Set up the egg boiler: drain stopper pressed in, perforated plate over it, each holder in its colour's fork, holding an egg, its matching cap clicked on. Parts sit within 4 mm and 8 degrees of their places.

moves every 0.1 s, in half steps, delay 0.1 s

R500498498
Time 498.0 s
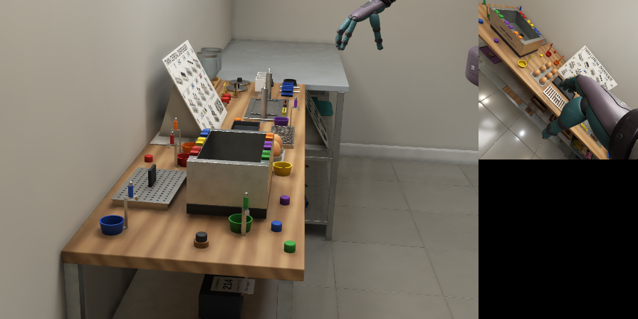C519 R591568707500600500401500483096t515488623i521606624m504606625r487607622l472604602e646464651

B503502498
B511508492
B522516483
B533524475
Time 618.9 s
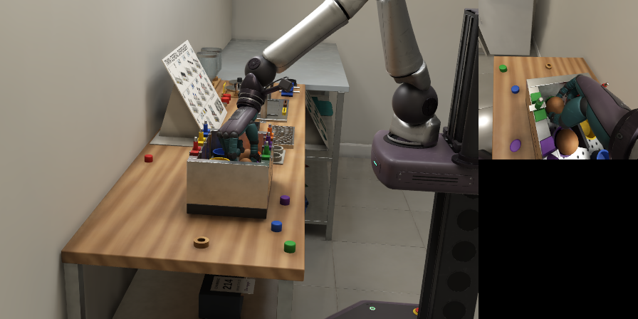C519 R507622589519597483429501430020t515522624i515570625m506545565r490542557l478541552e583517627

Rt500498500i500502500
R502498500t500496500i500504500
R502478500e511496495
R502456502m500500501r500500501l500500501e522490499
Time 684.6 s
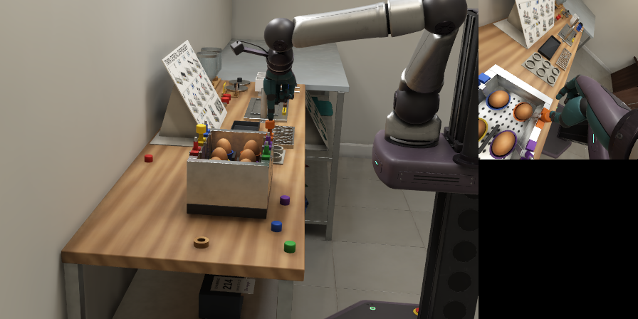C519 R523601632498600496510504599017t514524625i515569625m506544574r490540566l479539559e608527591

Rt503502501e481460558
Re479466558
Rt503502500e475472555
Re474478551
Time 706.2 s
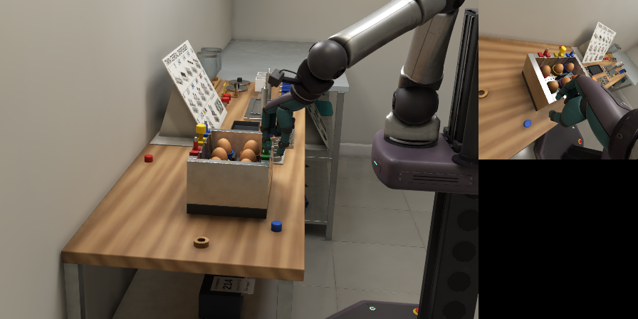C519 R524609567493600495443500582015t516525625i515568626m506544574r490541566l479540559e612524594

R511636473498500502500
R505620491
R502588500
R502560502
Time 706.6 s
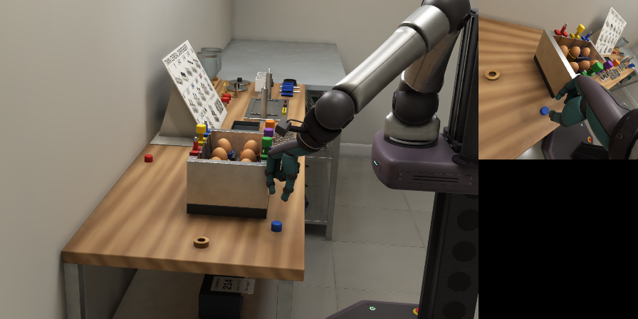C519 R525631561492599494443500582015t516525625i515568626m506544574r490541566l479540559e610533584

R502532502
R502514502
hold
hold
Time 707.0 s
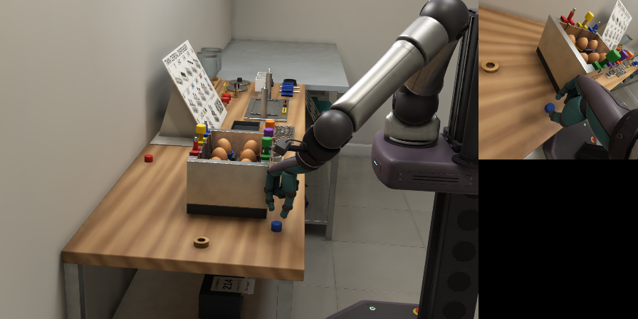C519 R525637561492599494443500582015t516525625i515568626m506544574r490541566l479540559e609535583

hold
R502512502
R502526502
R502538502
R500540502
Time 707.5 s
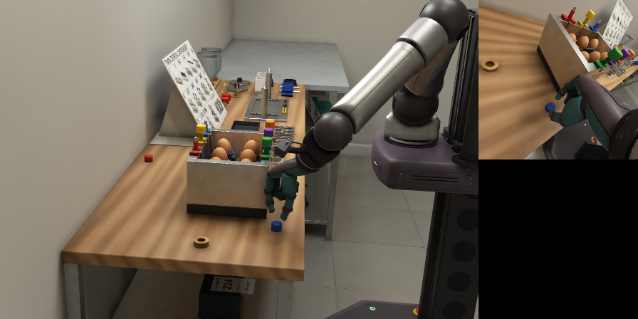C519 R525639561492599494443500582015t516525625i515568626m506544574r490541566l479540559e609537581

R500532502
R502524502
hold
hold
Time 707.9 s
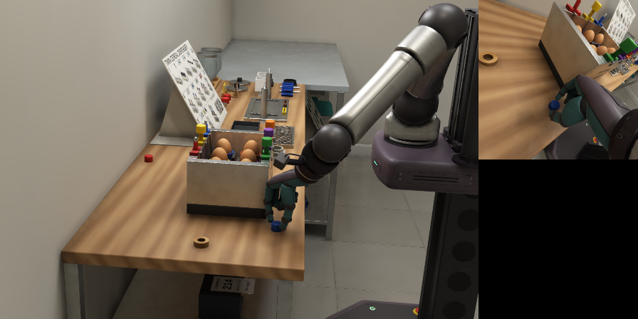C519 R525644561492599494443500582015t516525625i515568626m506544574r490541566l479540559e608539579

hold
hold
Rt499505500i500494500
hold
Rt499505500i500494500
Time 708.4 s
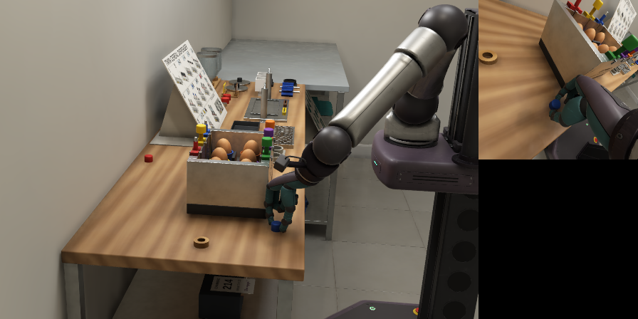C519 R525645561492599494443500582011t515528625i515565626m506544574r490541566l479540559e608539579

Rt500502499i500497499
Rt501506498i501493498m500500499r500500499
Rt502511497i502489496m500500497r500500497l500500497
R500492502
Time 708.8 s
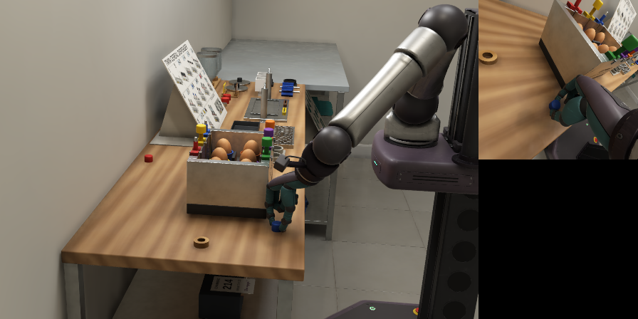C519 R525645561492599494443500582010t515528624i515563626m506544574r490541566l479540559e608539579

R500478502i501490497m500500497r500500497
R500454502t501511497m500500497r500500497l501501498
R502426500m500500497l501501498
R502398502m500500497r500500497l500501498
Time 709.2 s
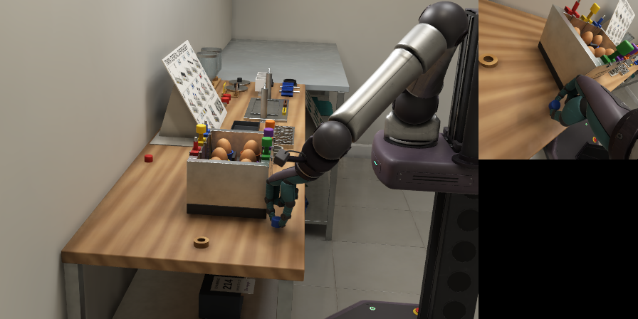C519 R525641561492599494443500582009t515529624i515563625m506544570r490541562l479540555e608538580

R499370506
R490354519500502500500m500500497r500500497l500500498
R480350536
R465358558m500500497r499501498l500501498
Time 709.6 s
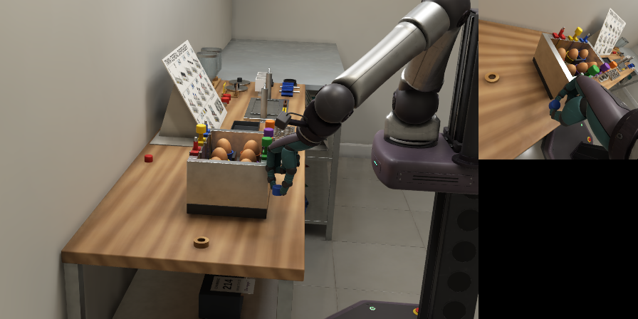C519 R525621562491599494443500582009t515529624i515563625m507544566r491540559l479541553e611529588

R454372579
R442390596m500501498r500501499l500501499
R434406611
R427422620m500501499r500501499
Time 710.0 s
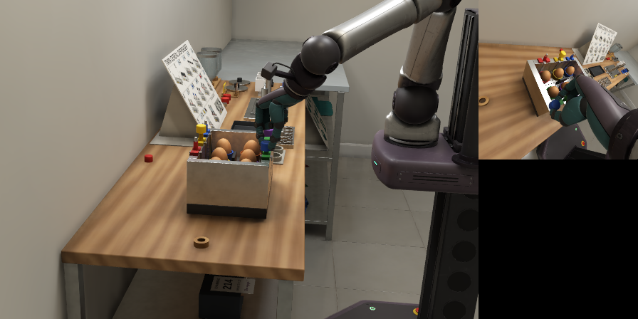C519 R517600575492599494444500583009t515529624i515563625m507545564r490541557l478542551e610520600

R424436628
R422450632
R419462635
R417474635
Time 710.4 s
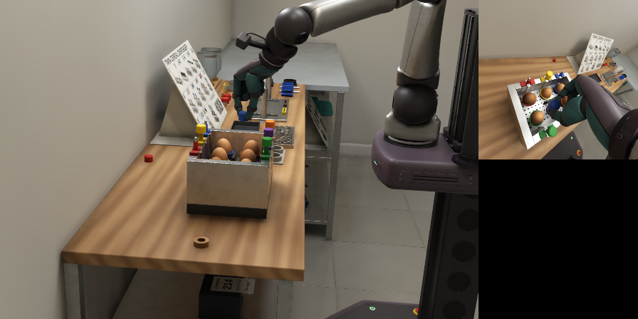C519 R502589597492599494444501583010t515529624i515563625m507545563r490542556l478542551e605516610

R417486637
R420500633500502502500
R427516626
R439530606
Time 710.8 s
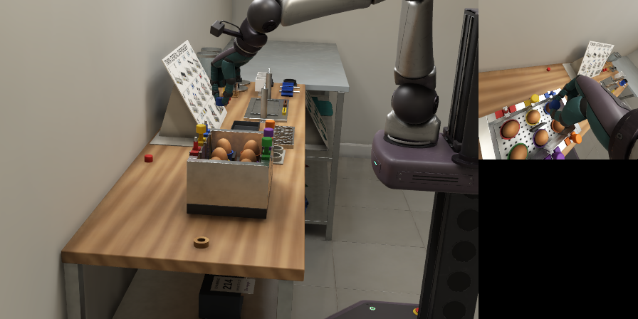C519 R489589619492599494444501583010t515529624i515563625m507545563r490542556l478542551e596516613

R457544577
R474548547
R489544523
R497530510
